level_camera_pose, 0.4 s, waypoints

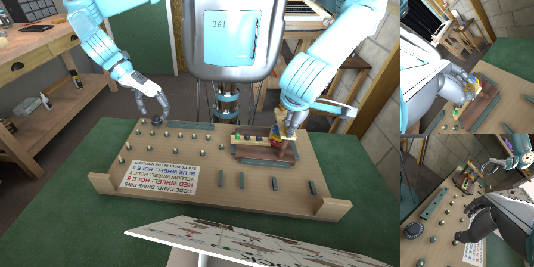R -157 365 515, 0 100 0, 95 0 -31, 52, tips 15 13 124, 24 80 125, 7 80 125. L 233 360 412, 0 100 -1, -39 -1 -92, 16, tips 16 -32 124, 24 -63 125, 7 -64 125. Base. Camera 1306, -2 66 75, 100 3 0
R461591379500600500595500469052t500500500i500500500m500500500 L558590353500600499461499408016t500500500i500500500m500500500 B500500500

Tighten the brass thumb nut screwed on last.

Rt500499500 L558590353500600500461500408020t500502500i500498500m500498500
